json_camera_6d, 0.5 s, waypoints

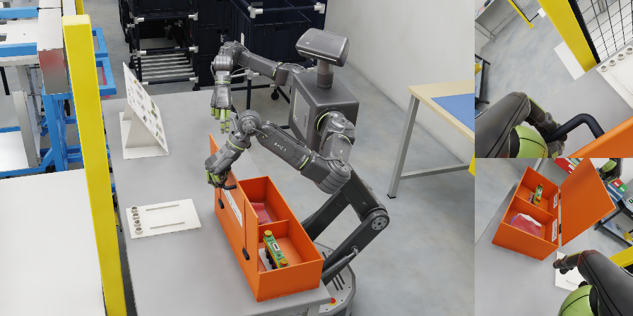R -46 -138 2027, -4 83 56, -1 56 -83, 96, tips 15 -12 123, 24 106 124, 7 106 126, -10 40 66, -22 39 60. L -52 76 1602, 9 81 58, 94 -25 21, 0, tips 15 -42 123, 24 -49 125, 6 -48 123, -10 -43 56, -22 -42 51. Base. Camera 1257, 3 -83 -55
{"right": {"position": [-0.046, -0.138, 2.027], "rotation": [0.999, 0.034, 0.012, -0.009, 0.556, -0.831], "gripper": 0.096, "thumb": [0.015, -0.012, 0.123], "index": [0.024, 0.106, 0.124], "middle": [0.007, 0.106, 0.126], "ring": [-0.010, 0.040, 0.066], "little": [-0.022, 0.039, 0.060]}, "left": {"position": [-0.052, 0.076, 1.602], "rotation": [-0.320, -0.532, 0.784, 0.943, -0.255, 0.212], "gripper": 0.000, "thumb": [0.015, -0.042, 0.123], "index": [0.024, -0.049, 0.125], "middle": [0.006, -0.048, 0.123], "ring": [-0.010, -0.043, 0.056], "little": [-0.022, -0.042, 0.051]}, "base": [0.000, 0.000, 0.000]}

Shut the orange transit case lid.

{"right": {"position": [-0.046, -0.138, 2.027], "rotation": [0.999, 0.035, 0.013, -0.009, 0.556, -0.831], "gripper": 0.096, "thumb": [0.015, -0.012, 0.123], "index": [0.024, 0.106, 0.124], "middle": [0.007, 0.106, 0.126], "ring": [-0.010, 0.040, 0.066], "little": [-0.021, 0.039, 0.060]}, "left": {"position": [-0.024, 0.066, 1.606], "rotation": [-0.320, -0.533, 0.783, 0.942, -0.264, 0.205], "gripper": 0.000, "thumb": [0.017, -0.056, 0.116], "index": [0.020, -0.039, 0.121], "middle": [0.005, -0.044, 0.121], "ring": [-0.011, -0.043, 0.056], "little": [-0.021, -0.042, 0.051]}, "base": [0.000, 0.000, 0.000]}
